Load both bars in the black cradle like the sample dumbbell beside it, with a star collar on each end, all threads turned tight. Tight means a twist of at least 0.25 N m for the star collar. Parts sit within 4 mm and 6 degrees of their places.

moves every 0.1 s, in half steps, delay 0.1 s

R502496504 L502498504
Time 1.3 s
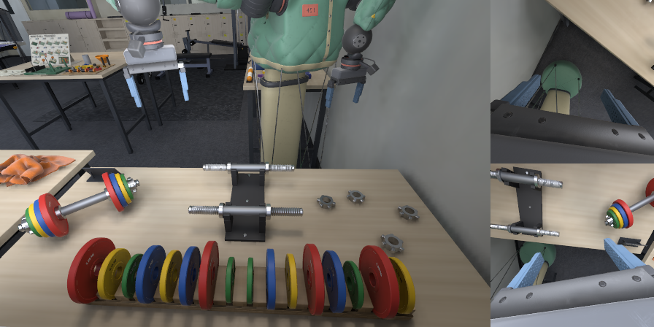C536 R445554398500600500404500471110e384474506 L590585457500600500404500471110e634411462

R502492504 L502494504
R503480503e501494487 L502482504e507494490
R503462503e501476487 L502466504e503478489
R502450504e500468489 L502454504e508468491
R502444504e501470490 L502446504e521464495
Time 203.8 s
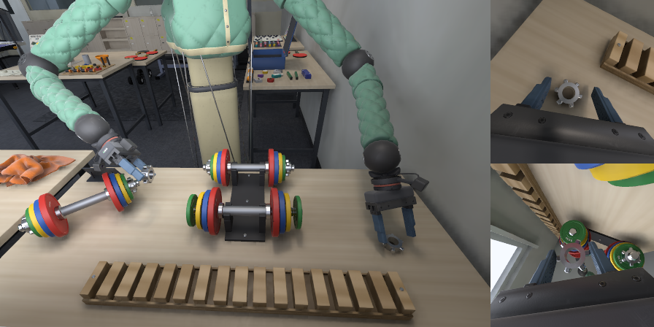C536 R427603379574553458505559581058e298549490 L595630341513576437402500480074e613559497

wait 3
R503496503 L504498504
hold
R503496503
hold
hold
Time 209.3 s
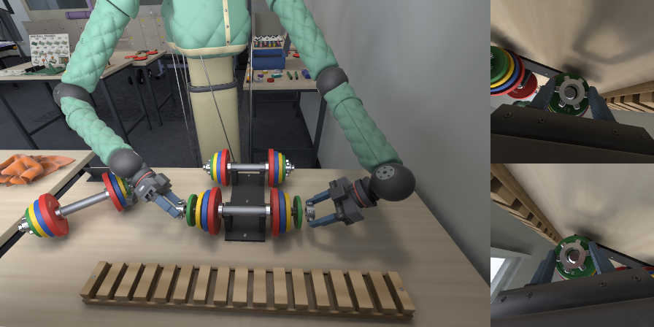C536 R451623362574552458505559581058e325574478 L541624358425564516494517402058e582569476

hold
hold
R507496501500500500504 L496496504500500503504
R511496500 L492496506
R516496501 L489498506500500500500
R516496501 L487498505
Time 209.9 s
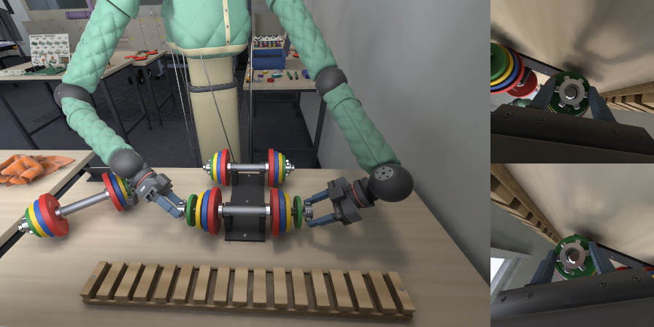C536 R452623362574552458505559581059e327575477 L539624359424563516494517402059e582570476

R516496501 L487496505
R513496501 L490496504
R509494503
hold
hold
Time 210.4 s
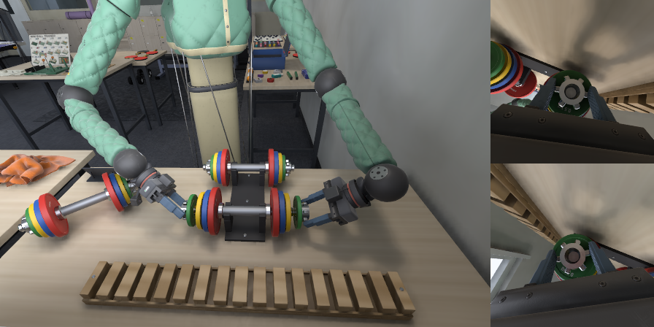C536 R455624362574552458505559581059e328576477 L537624359425564516494518402059e581570477

R509494503507500498492 L494496503490500502492
R507494504516500498500 L496496502479500502500
R507494504524500498500 L496496502466500504500
R509496505531500496500 L496496499455500504500
R509496505540500496500 L496496499444500504500e507530551
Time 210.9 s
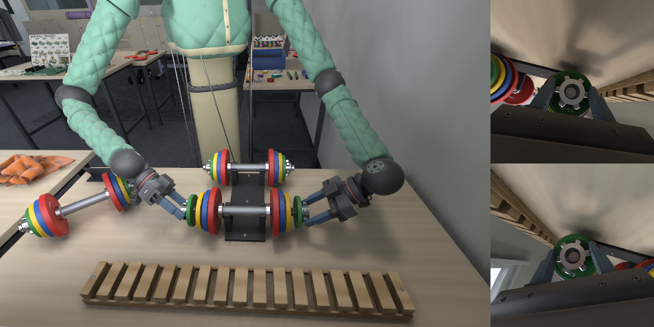C536 R455624362574558467505543590059e329575473 L537624358424565500494493400059e584575485

R509496505545500496500 L496494499438500504500
R509494505548500496500 L496494499432500505500
R509494505548500496500 L496494499435500505500
R507494504545500496500 L494492500438500504500
R507494504538500498500 L494492500446500504500
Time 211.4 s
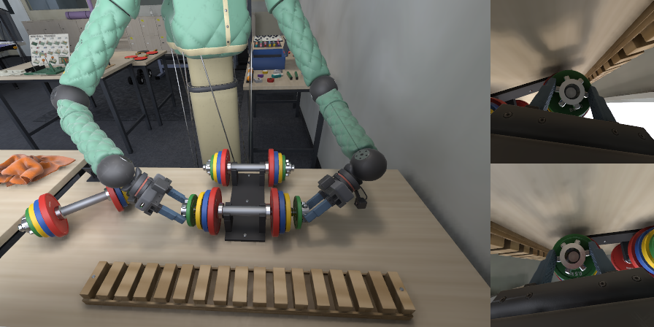C536 R455624363576564495506501600059e333573464 L537623357422551465496439421059e583586503

R507494504527500498500 L496494502460500504500
R506494503518502498500 L496494502473502502500
R500494503510502498500 L501494501486502500500
R496494502 L506496503
hold
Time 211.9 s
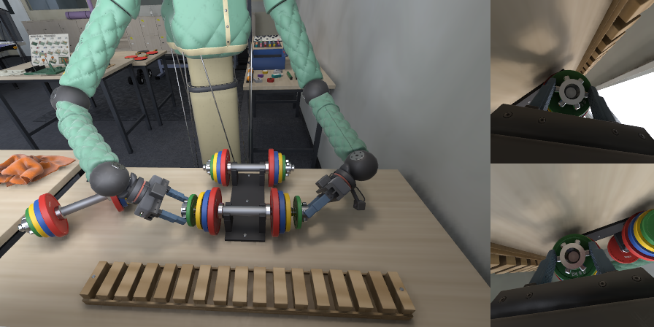C536 R455624364577564505506486599059e335573461 L537623357421542455497424435059e579590508

L509496503
hold
hold
R499494501500500500513 L506496503499500499513
R501494501 L503496503
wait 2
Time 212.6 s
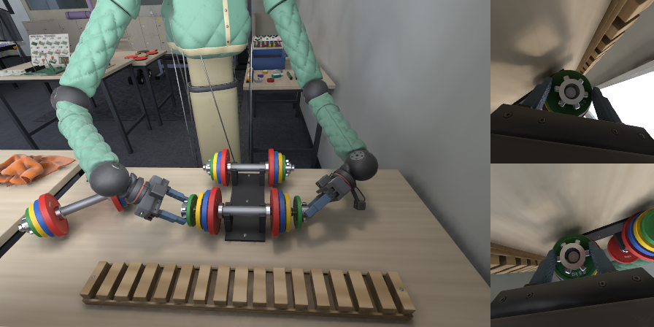C536 R455624364577564505506486599072e335573461 L537623357421542455496423436072e579590508

hold
hold
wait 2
R493490502 L510490510
R482480502e491488492 L523484516
R466466501 L542476526
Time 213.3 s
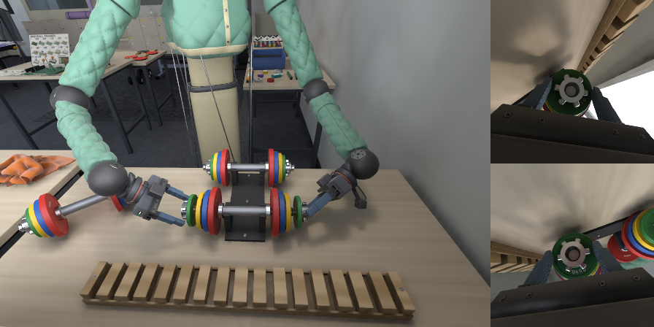C536 R453622363577564505506486599072e333571461 L539622358421542455496423436072e580590510

R455458501499500501500 L553468531501498499460
R456460503493502513500 L547466526507488487460
R470468508487504526460 L527468512513480474460
R489476517481506534460 L504464496519474463462
R509482528478506543460 L484460482522470457500
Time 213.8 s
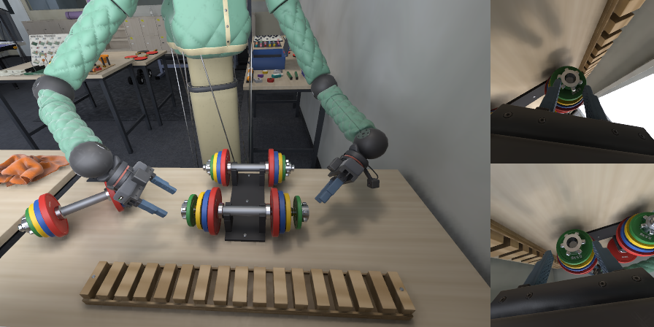C536 R444614365565576496510496599072e322562460 L548613362437559450492431428028e592585516

R523488533476506549500 L471460475523468456500
R531494535473506549472 L467464474523466456500
R533498532472506550500 L468476473523466456500
R531502532474508550500 L474488472520470458500
R525510526476508546500e566540477 L484504476516476468500
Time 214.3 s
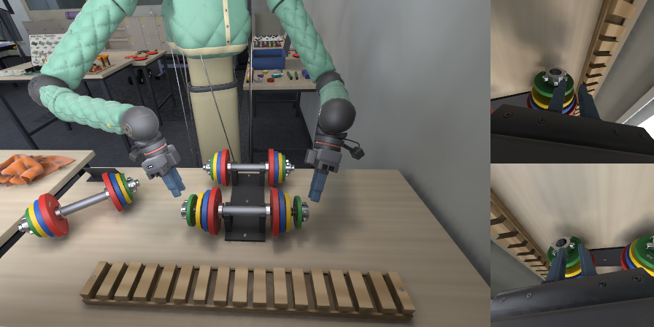C536 R452613374520593470511528595023e329563453 L539607353486588454492453412023e589580498

R520518522478506540500e574558501 L495518482512480476500
R513522515481504534500e571564518 L500520489507488484500
R503524508487502526500e556554523 L501514493
R499522504492502514500e539540520
R500518503e527528518
